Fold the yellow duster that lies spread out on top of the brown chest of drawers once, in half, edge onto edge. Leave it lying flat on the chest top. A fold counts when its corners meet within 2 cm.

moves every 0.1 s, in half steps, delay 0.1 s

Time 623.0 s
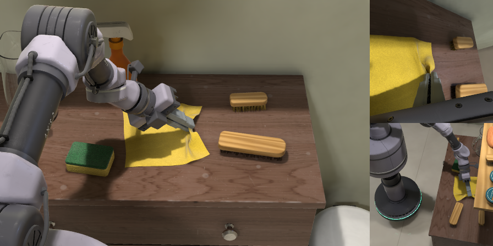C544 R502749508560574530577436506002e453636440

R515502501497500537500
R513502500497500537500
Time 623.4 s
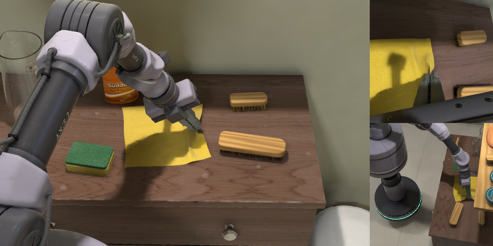C544 R505750508538588528591459507002e463632437

R513506502497498537500
R511508501497498537500
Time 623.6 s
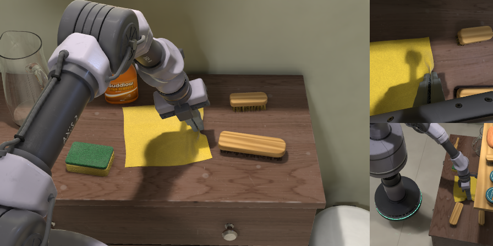C544 R507750508526593527595471507002e468632435

R506510501499500533500
R504508502501500530500
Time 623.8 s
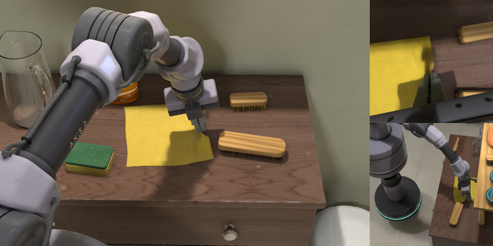C544 R508751509514595526598483508002e473635434

R504510500499498524500
R502508501500498518500
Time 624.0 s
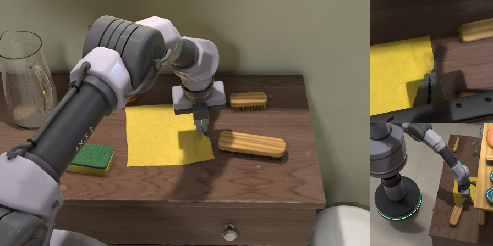C544 R508752509505596526599493508002e477638433

R500504500499500511500
hold
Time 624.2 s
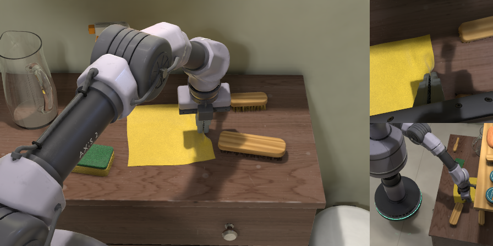C544 R509753509500597526600498508002e480641432

hold
hold
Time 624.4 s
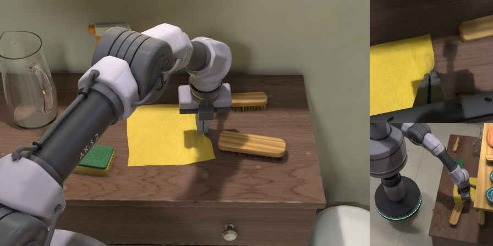C544 R508753509498597526600500508002e480642432

R500502500500500500490
hold
R500502500500500500529
hold
R500502500
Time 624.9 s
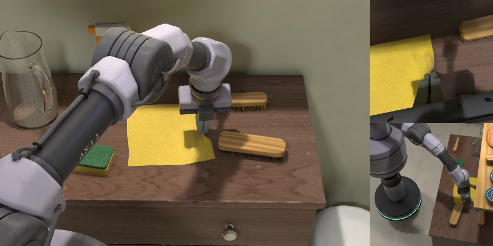C544 R509753509498597526600500508002e480643432

hold
hold
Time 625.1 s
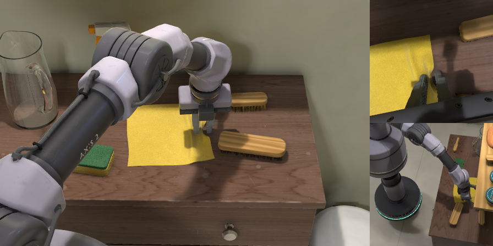C544 R509753509498597526600500508029e480643432

R500500500
R500502500
hold
R500504500
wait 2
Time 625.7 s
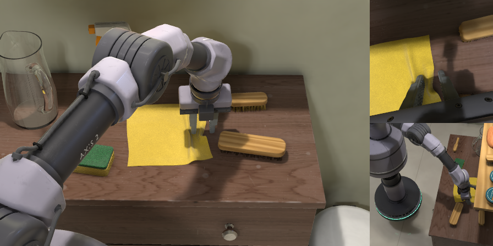C544 R509753509498597526600500508031e480643432

R504504502
R508502502
R514502503
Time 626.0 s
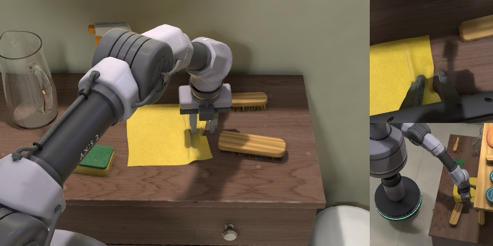C544 R509753509498597526600500508031e480643432

R518504505
R516504504
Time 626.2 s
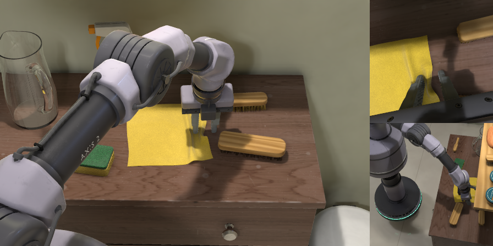C544 R510753509498597526600500508031e481644432

R512504504
R508504502
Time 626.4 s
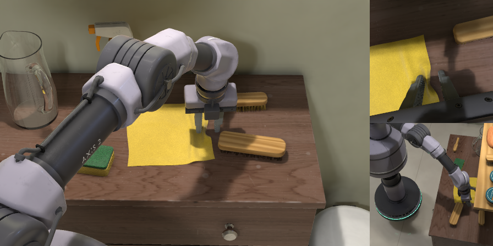C544 R512753509498597525600500508031e482646431

hold
hold
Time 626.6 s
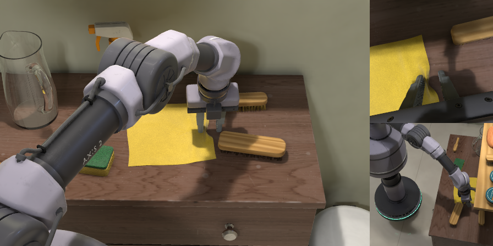C544 R513753510498597526600500508031e482647431

hold
R497504501501500498493
R493504501
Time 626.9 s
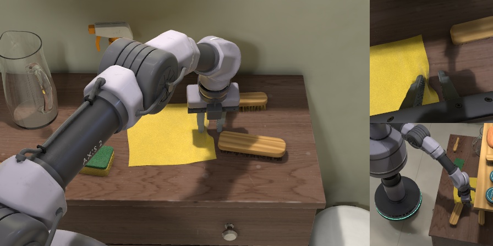C544 R513753510498597526600500508031e482647431

R491504500500500500500
R487504500
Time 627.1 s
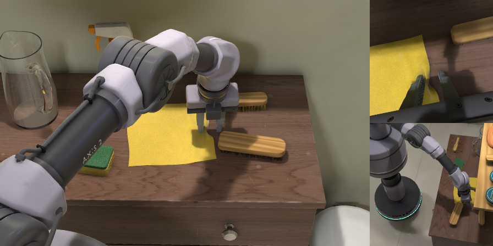C544 R512753510498597526600499508031e482646431

R487504500
R489504499
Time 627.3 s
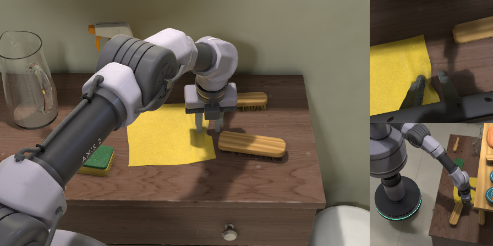C544 R511753510498597526600500508031e481645432

R493504501
R496504500
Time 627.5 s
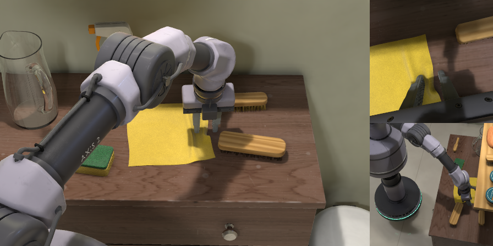C544 R510753509498597526600500508030e481644432

R498504499500500500493
hold
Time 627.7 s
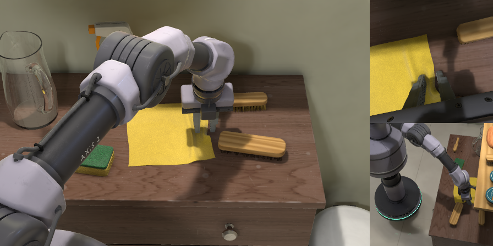C544 R510753510498597526600500508024e481644432

R500504500500500500493
hold
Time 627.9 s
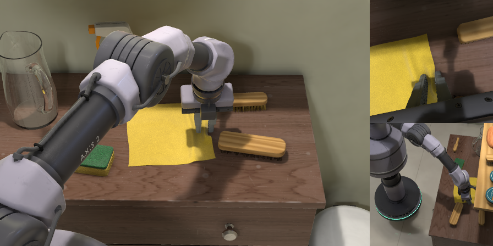C544 R510753509498597526600500508017e481644432

R500504500500500500496
hold
